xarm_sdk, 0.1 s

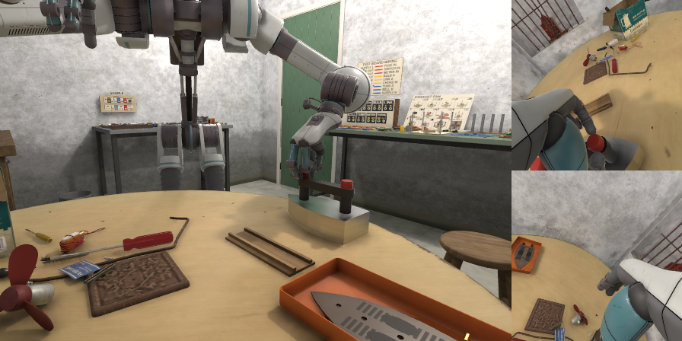R 612 -212 423, 0 0 -100, 100 0 0, 119, tips 21 -14 152, 30 130 154, 6 130 155. L 544 261 113, -2 1 -100, -56 83 2, 18, tips 24 -31 133, 26 -85 136, 9 -54 85. Base. Camera 1236 -54 291, -95 25 -21, 25 97 0
right.set_servo_cartesian([612.5, -211.6, 422.5, -179.9, 0.1, 90.1])
right.set_gripper_position(850)
right.move_thumb(21.3, -13.6, 151.9)
right.move_index(30.0, 129.6, 153.6)
right.move_middle(5.7, 130.3, 154.5)
left.set_servo_cartesian([544.2, 261.3, 113.4, 179.1, -0.6, -145.6])
left.set_gripper_position(131)
left.move_thumb(24.4, -30.7, 133.0)
left.move_index(25.9, -84.7, 135.9)
left.move_middle(9.0, -54.0, 84.9)
base.move(0.0, 0.0, 0.0)

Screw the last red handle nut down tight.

right.set_servo_cartesian([612.4, -211.8, 422.3, -179.9, 0.1, 90.1])
right.move_index(30.0, 129.5, 153.6)
right.move_middle(5.7, 130.2, 154.5)
left.set_servo_cartesian([543.4, 261.3, 113.8, 180.0, 0.0, -127.0])
left.set_gripper_position(132)
left.move_thumb(24.6, -30.0, 133.0)
left.move_index(25.9, -84.1, 135.8)
left.move_middle(9.0, -54.0, 91.8)
base.move(-0.1, 0.0, 0.0)
